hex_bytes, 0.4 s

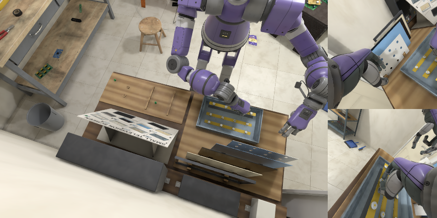R 335 952 369, 4 100 -2, 95 -5 -31, 1, tips 18 37 106, 18 60 108, 7 45 64, -10 42 57. L 486 837 234, -6 98 -20, 61 19 77, 30, tips 15 -25 124, 23 -70 126, 7 -70 125, -10 -40 67. Camera 1853, -6 92 38, 100 7 0

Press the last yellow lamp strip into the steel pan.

7FA7ED94C80F81C7E5FFF800800800800800800800800800800800800800800800800800800B04800800800800800800800800800800800800
